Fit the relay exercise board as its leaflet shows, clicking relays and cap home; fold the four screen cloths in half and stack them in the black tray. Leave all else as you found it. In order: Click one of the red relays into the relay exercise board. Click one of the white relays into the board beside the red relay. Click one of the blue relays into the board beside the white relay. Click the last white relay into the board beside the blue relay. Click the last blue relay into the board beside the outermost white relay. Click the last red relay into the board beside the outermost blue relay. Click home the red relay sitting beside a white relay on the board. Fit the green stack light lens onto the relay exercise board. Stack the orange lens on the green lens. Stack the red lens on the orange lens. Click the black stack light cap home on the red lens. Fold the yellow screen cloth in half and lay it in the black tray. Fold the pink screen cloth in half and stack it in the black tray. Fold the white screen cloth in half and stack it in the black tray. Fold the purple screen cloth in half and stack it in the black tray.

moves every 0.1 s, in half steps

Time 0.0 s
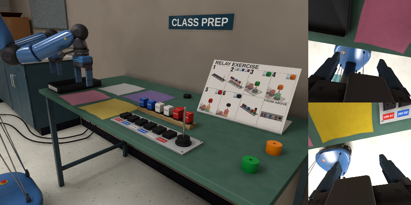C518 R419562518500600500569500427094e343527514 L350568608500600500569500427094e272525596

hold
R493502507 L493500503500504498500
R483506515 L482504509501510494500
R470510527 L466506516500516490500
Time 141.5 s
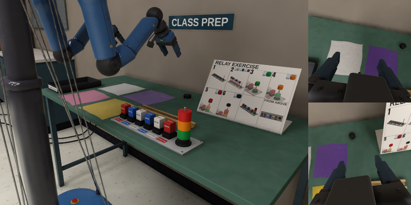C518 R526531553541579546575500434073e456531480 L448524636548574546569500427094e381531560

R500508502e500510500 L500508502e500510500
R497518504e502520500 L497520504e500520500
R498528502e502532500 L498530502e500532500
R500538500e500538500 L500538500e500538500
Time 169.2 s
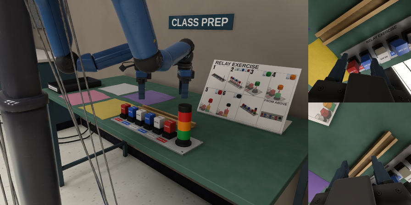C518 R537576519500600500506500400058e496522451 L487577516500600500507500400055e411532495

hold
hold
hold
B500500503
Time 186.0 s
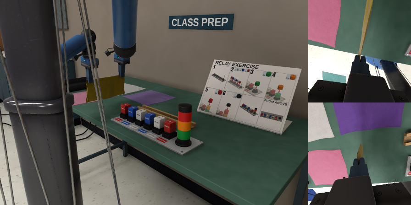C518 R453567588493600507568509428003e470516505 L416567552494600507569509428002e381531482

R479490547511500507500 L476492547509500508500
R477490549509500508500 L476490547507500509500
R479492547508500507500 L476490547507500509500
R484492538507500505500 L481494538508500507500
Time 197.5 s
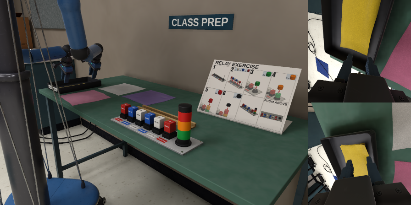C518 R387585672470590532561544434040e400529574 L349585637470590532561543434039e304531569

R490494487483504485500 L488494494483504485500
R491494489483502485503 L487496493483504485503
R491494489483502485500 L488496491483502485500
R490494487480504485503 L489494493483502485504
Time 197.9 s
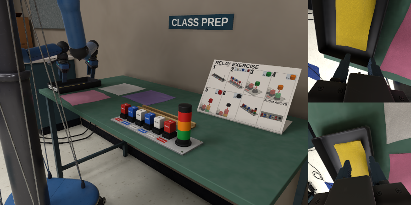C518 R385583670482596521564528428046e398528578 L346584636482596520563527428045e300532568

R490494487480504485500 L488492494483504485500
R491492489483504485504 L487492493483504485503
R491492489483504485500 L487494493483504485500
R490494487483502485500 L488494494483502485500
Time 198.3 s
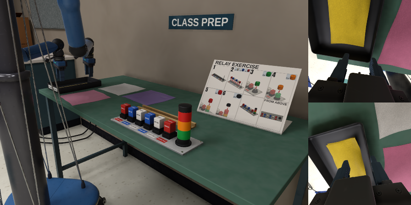C518 R383582667493599508563510423053e395526583 L344582634494599508563510423052e298532567

R493494491486502488500 L491494495487502490500
R495496491489502493500 L495494497489502493500
R499496496
R500498497499500498500 L499498498
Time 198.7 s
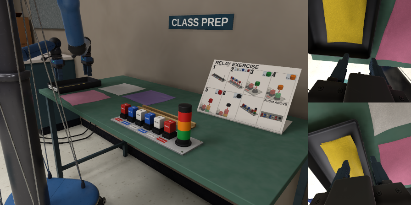C518 R382581665500600500563501422053e393524586 L342581634500600500563500422052e298532568

L499500498500500500500
hold
R498500501
B496497500
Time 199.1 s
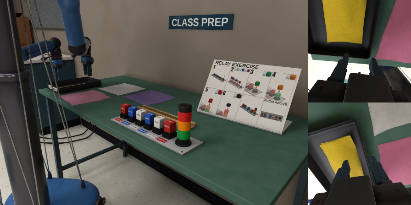C518 R382581665500600500563500422053e393524586 L342581634500600500563500422052e297532568

B489491500
B482483500
B475477500
B469473499
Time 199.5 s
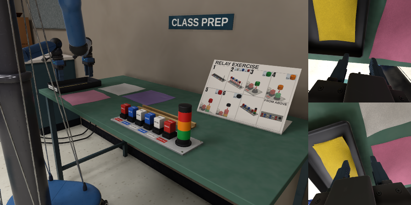C518 R387582658500600500563500422053e399524578 L347582627500600500563500422052e303532560

B465470499
L502498496 B464468500
B464468500
B465469500
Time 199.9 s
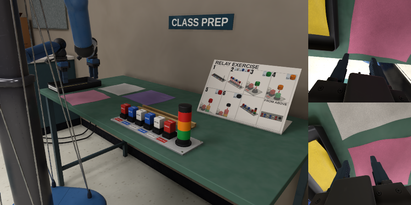C518 R400581640500600500563500422053e411524561 L360581608500600500562500422052e315532543

B468471500
R500500500 B473475500
B478481499
B485487499
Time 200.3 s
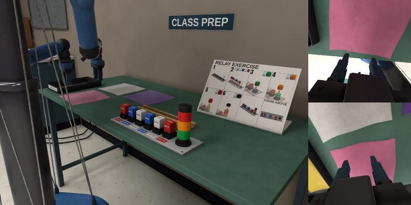C518 R410581626500600501563501422053e421524547 L371581594500600500562501422052e325532529

B493494500
hold
hold
hold
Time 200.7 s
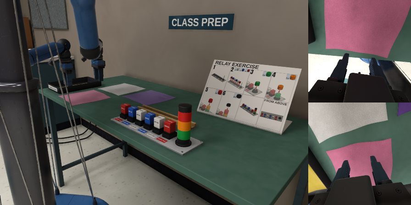C518 R411581625500600500563500422053e422524546 L371581593500600500562500422052e326532528

hold
hold
hold
hold
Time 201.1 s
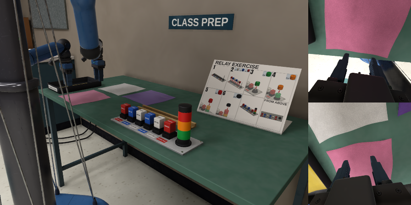C518 R411581625500600500563500422053e422524546 L371581593500600500562500422052e326532528

hold
hold
R498510501 L498510501
R500522500 L500522500
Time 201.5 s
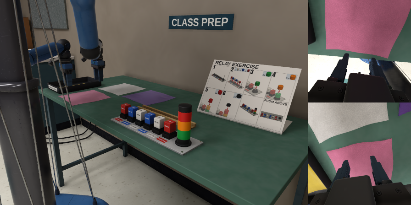C518 R411582625500600500563500422053e422524546 L371582593500600500562500422052e326532528

R500536500 L499536498
R498544501 L497544500
R497548502 L494550502
R495550504 L495550504
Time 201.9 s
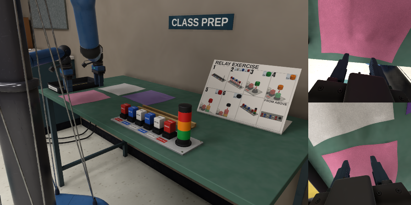C518 R411591625500600500563500422053e422523547 L371592593500600500562500422052e326532527

R495550504 L497550502
R497546502 L497546502
R500538500 L496538501
R500526500 L497526500
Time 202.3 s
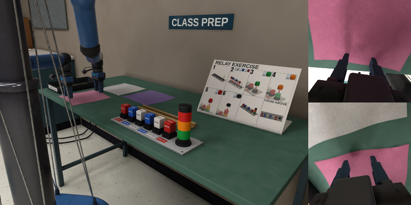C518 R410602626500600500563500422053e421522550 L370602594500600500562500422052e326532528

R500512500 L500512500
hold
R500500500 L500500500
hold
R500500500
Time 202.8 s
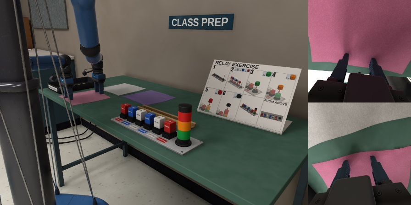C518 R410603626500600500563500422053e421522550 L370604594500600500562500422052e326532528

R500504500 L500504497
R500508500498502501500 L500508497
R500508500 L500506497
R500506500 L500504500
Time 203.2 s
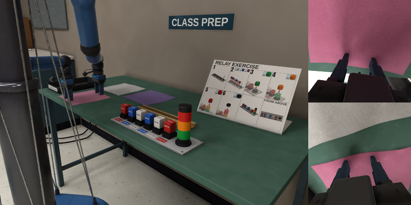C518 R410605626499600500562500421053e421521551 L370605594500600500562500422052e326532528

hold
hold
R500502497500500500490 L500502500499500498490
R500504497500500500490 L500504500499500498490
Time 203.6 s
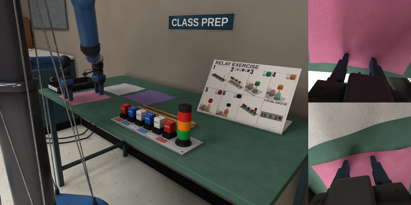C518 R410605626500600500562500421053e421521551 L370605594500600500562499422052e326532528

R500504497499500498490 L500504500500500500490
hold
hold
hold
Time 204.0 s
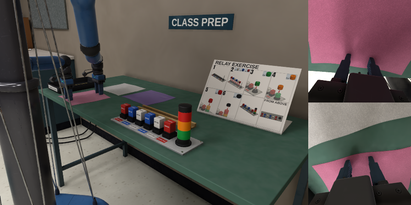C518 R410605626500600500562500421043e421521551 L370605594500600500562500422043e326532528

R502504499500500500490 L500504500500500500490
R502504499500500500490 L500504500500500500490
L500504500500500500490
R500506500498500501503
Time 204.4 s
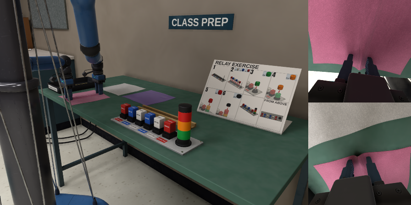C518 R410605626500600500562500421034e421521551 L370605594500600500562500422033e326532528

hold
L500506500500500500503
R502506499500500500492 L500506500500500500492
hold
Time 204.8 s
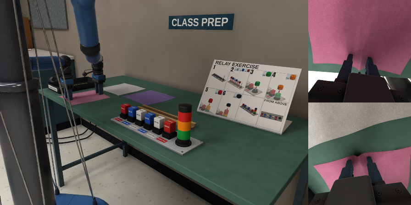C518 R410605626500600500562500421036e421521551 L370605594500600500562500422036e326532528

R502506499500500500490 L500506500499500498490
hold
hold
hold
R500506500498500501490 L500506500500500500490
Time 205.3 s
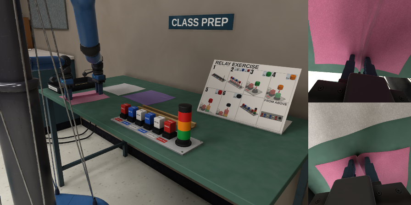C518 R410605626500600500562500421026e421521551 L370605594500600500562500422025e326532528

R500506500498500501490 L500506500500500500490
R500506500500500500490
hold
hold
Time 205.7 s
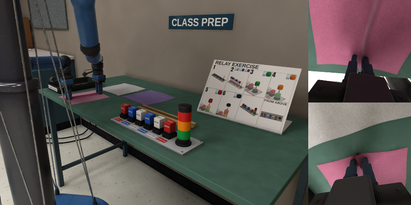C518 R410605626500600500562500421017e421521551 L370605594500600500562500422015e326532528

hold
R499504498498500501492 L500504500500500500493
hold
hold
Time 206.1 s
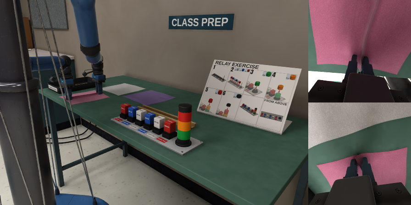C518 R410605626500600500562500421009e421521551 L370605594500600500562500422010e326532528

hold
R502504499
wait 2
R500504500500500500495 L500504500498500501495
hold
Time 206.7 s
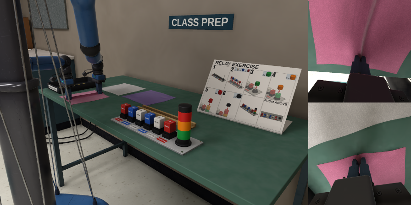C518 R410605626500600500562500421008e421521551 L370605594500600500562500422002e327532528

L498502501500500500500
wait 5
R500502500
hold
hold
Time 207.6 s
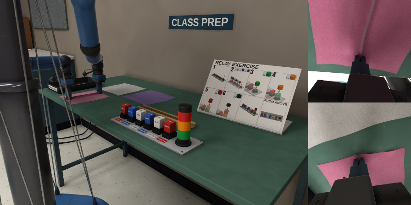C518 R410605626500600500562500421003e421521551 L370605594500600500562500422002e327532528

R500492500 L498492501
R500478500 L498480501
R500464500 L500466500
R499452498 L500456500
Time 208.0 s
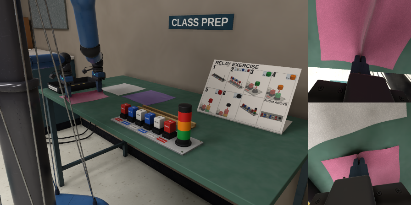C518 R410599626500600500562500421003e421522549 L370599594500600500562500422002e326532528

R499448498 L499452498
R502448499 L499452498
R500448500 L500452500
R500450500 L500452500
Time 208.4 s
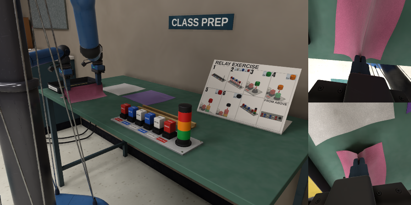C518 R410587626500600500562500421003e422523547 L370588594500600500562500422002e326532527

R498450501 L500452500
R500450503 L501454502
R496454508 L498456504
R494460515500498500500 L496458508
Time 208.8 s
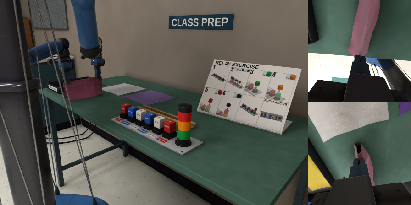C518 R409577627500600500562500421003e421523548 L369578594500600500562500422002e326532528

R487468526502498503500 L494464518501498502500
R483474534507496505500 L489472524504498505500
R481478540508496507500 L483476534508496507500
R478482543508496507500 L481480540509496508500
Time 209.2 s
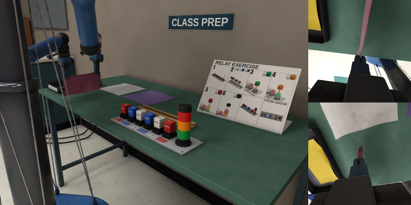C518 R406571635496600504564506423003e420520553 L367572601497600504564505423002e328532531

R476484547508496507500 L479482542508496507500
R476484544508496507500 L479482542508496507500
R476482544508496507500 L479482542509496508500
R477482546508496507500 L479482542508496507500
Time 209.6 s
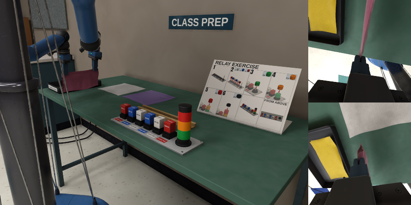C518 R400568645491599509566513426003e419515560 L362568610491599510566513426002e330531536

R477482546508496507500 L479482542508496507500
R476484544509496505500 L480484539508496507500
R482486535507498505500 L485486532508496507500
R487490526505498503500 L489488524
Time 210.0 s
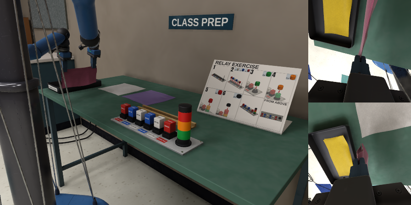C518 R396565654486598514567519428003e417510566 L358565618487598514567520428002e331529541

R493494513 L494494512502498503500
hold
hold
hold
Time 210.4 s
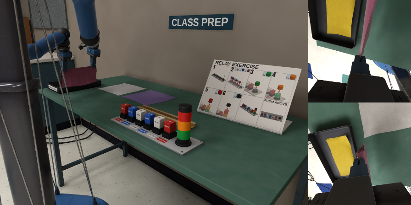C518 R395565655486598515567520429003e417509567 L358565619485598515567521429002e332529542

hold
hold
R502500499
R503500498
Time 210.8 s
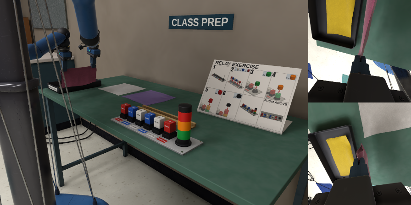C518 R395565655486598515567520429003e417509567 L358565619486598515567521429002e332529542

hold
hold
hold
hold
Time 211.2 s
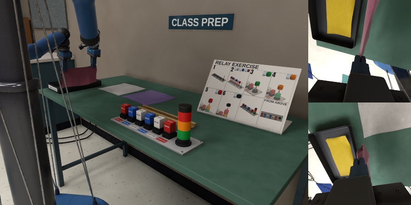C518 R396565654486598515567520429003e417510567 L358565619486598515567521429002e332529542

B503503500
B509508500
B515512500
B520516500
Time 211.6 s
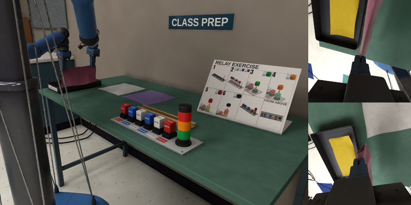C518 R393564659486598515567521429003e415510571 L355564623485598515567521429002e329529545

B524520500
B527524500
B529525500
B531526500
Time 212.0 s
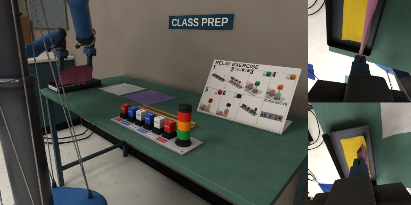C518 R383565673486598515567520429003e406510583 L345565637486598515567521429002e321529558

B531527500
B531527499
B529525499
B527522500
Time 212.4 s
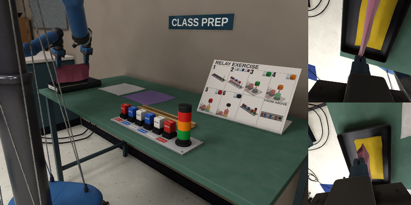C518 R373565687486598515567520429003e396509598 L335565652486598515567520429002e311529573

B523520500
B519516500
B514512500
R502496496501500502500 B509508500
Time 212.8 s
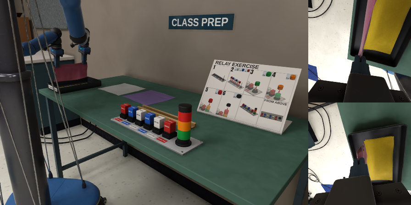C518 R367565696486598515567520429003e390509607 L330565661486598515567520429002e304529582

L502496496
hold
hold
hold
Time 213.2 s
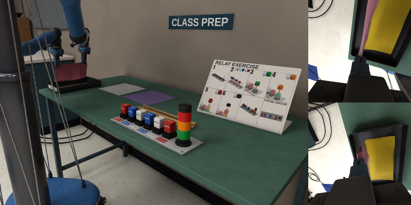C518 R367564696486598515567521429003e389509608 L330564660486598515567521429002e303529583

hold
hold
hold
hold
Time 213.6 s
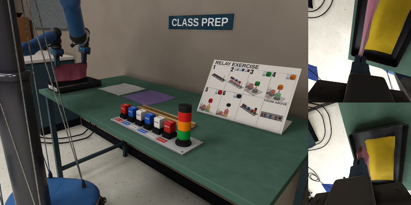C518 R367565696486598515567521429003e389510608 L329565661486598515567521429002e303529583

hold
hold
hold
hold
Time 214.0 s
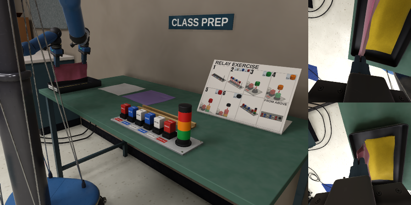C518 R367565696486598515567521429003e389509608 L330564660486598515567521429002e303529583

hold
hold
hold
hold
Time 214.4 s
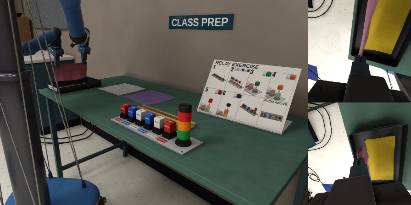C518 R367565696486598515567521429003e389509608 L329565661486598515567521429002e303529583

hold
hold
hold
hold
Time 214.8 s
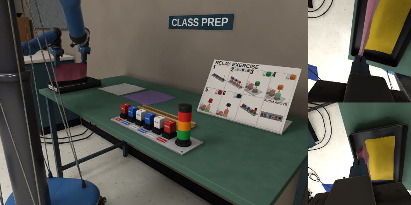C518 R367565696486598515567521429003e389509608 L330565661486598515567521429002e303529583

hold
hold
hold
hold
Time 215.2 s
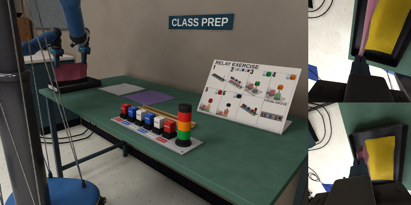C518 R367565696486598515567521429003e389509608 L330565661486598515567521429002e303529583

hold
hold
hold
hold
R495504504501500502500 L495504504502500503500
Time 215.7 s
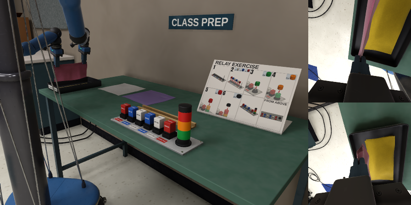C518 R367565696486598515567521429003e389509608 L330565661486598515567521429002e303529583

R489508509505500503500 L489508509505500503500
R483512514508500507500 L486512514507500505500
R479516519509500508500 L481516518509500508500
R482520516509498508500 L482522516510500510500
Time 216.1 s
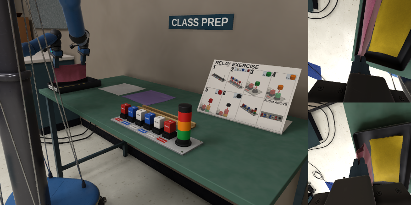C518 R364568699482596519566527430003e388509609 L326567663481596519566527430002e303529582

R487524510509498508500 L489526511509500508500
R497526502508500507500 L497526502507500505500
R505528496507500505500 L503528495507500505500
R510526487507500505500 L513526487505500503500
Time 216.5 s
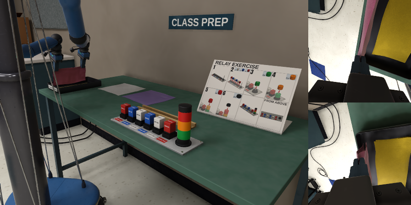C518 R363574700477594524565534432003e389511607 L325574665477594525565534432002e302530580

R516522482505500503500 L516522482505500503500
R519520480504500505500 L518518481505500503500
R518520481504500505500 L517520479504500505500
R516522482505500503500 L518522481504500505500
